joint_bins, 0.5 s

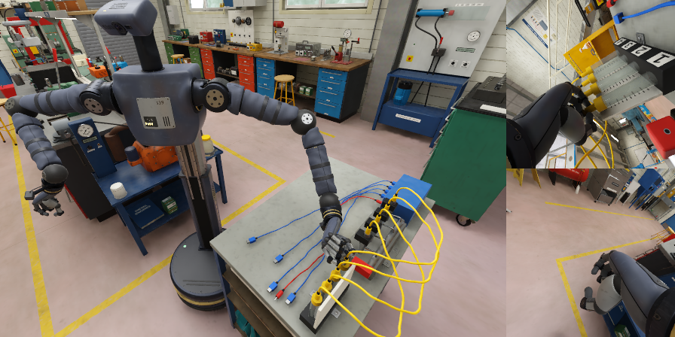R joints -13 87 -34 126 29 -81 152, 291 -481 122, 11 3 -99, -4 -100 -4, 17, tips 17 25 106, 17 69 108, 6 43 74, -10 40 66, -21 40 59. L joints 5 74 -53 64 -116 -50 117, 496 650 168, 82 56 -12, -56 82 -5, 0, tips 16 -38 104, 17 -65 109, 6 -32 83, -10 -43 56, -22 -42 51. Torso joints 894. Base. Camera 901 412 807, -81 -7 -59, -6 100 -4

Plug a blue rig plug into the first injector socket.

128 128 128 128 128 128 128 44 128 128 128 128 128 128 128 128 128 128 128 128 128 128 128 128 128 128 128 128 128 128 40 129 136 130 128 125 128 128 120 122 128 130 133 129 130 133 128 128 128 128
